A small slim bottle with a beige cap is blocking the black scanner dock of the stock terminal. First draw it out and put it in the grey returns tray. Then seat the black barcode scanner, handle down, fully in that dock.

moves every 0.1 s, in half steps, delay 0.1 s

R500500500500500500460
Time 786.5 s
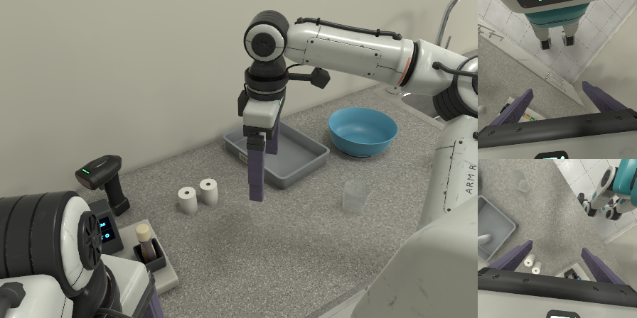C538 R510617389500600500475500403128e582563369 L471609287500600500475500403128e484557215

R490502497500498503460
R474504495502496507460
R447510489502494514460
R419514483503490522476
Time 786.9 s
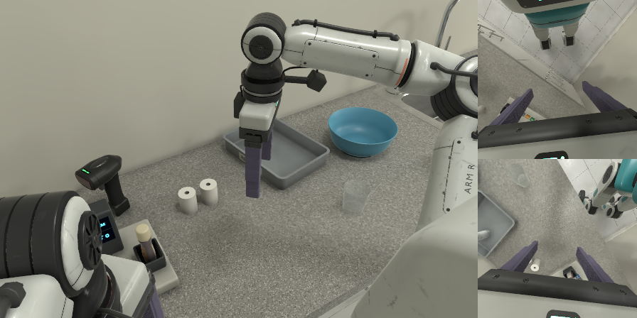C538 R504618387494600501478500403081e580564370 L471609287500600500475500403128e484557215

R400518478504486528500
R392518477502486530500e472506514
R389516477503486532500e470504512
R387516476504484534500e471508515
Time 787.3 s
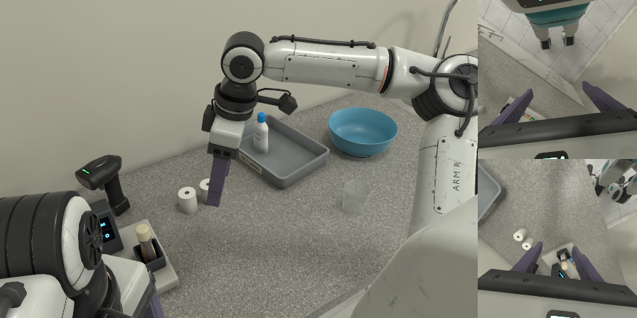C538 R482622382474597502488498401076e574565373 L471609287500600500475500403128e484557215

R390516475503484532500e468512515
R394514476504486531500
R414510481503488525500
R441508487501492518500
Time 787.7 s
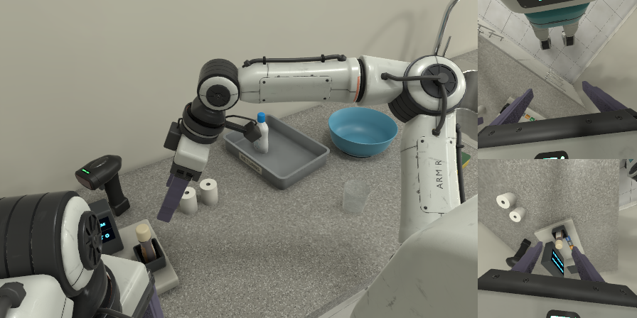C538 R462625378456590501498500400076e567566375 L470609287500600500475500403128e484557215

R468504493500496513500
hold
hold
hold
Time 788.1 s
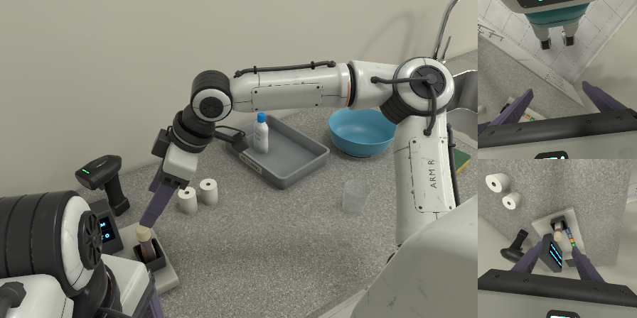C538 R456625376450587500501500400076e565567376 L471609287500600500475500403128e484557215

R499502502
R494512501
R487526500
R480548500
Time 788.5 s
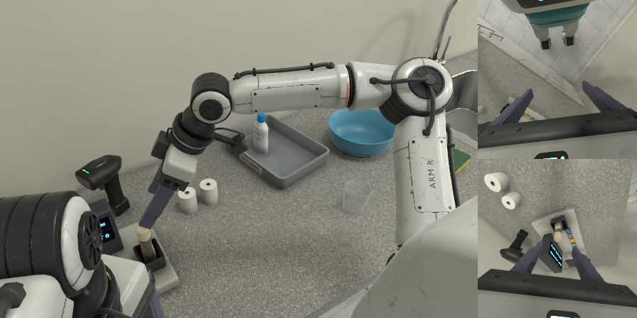C538 R455628376450587500501500400076e563568377 L471609287500600500475500403128e484557215

R474564500
R472566501
R473560499e466504501
R476550499e467502500
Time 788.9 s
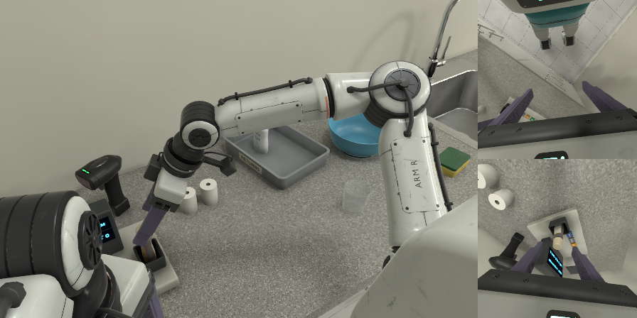C538 R449642376450587500501500400076e556569378 L471609287500600500475500403128e484557215

R480542500e472504501
R484530501
R492518501
R496506499
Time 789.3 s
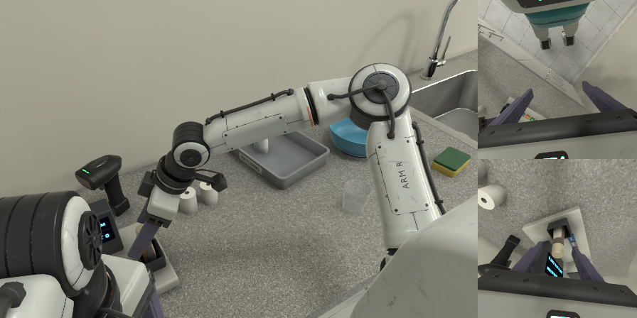C538 R445649376450587500501500400076e551570378 L471609287500600500475500403128e484557215

hold
R500500500
hold
R500500500500500500460
R500500500500500500460
R500500500500500500460
hold
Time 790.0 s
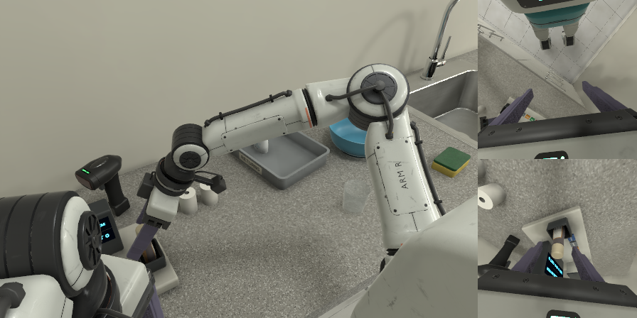C538 R445649376450587500501500400075e551570378 L471609287500600500475500403128e484557215

R500500500500500500460
R500500500500500500460
R500500500500500500464
hold
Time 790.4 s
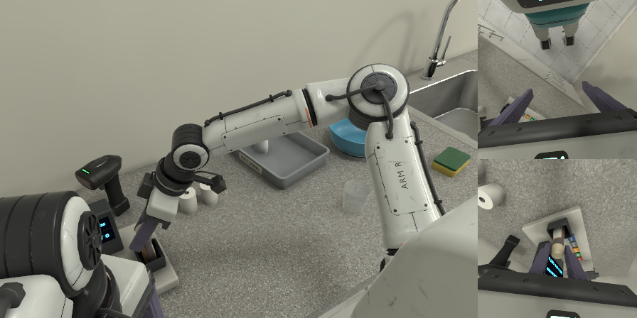C538 R445649376450587500501500400036e551570378 L471609287500600500475500403128e484557215

hold
hold
R500498500
R500490500
R500476500
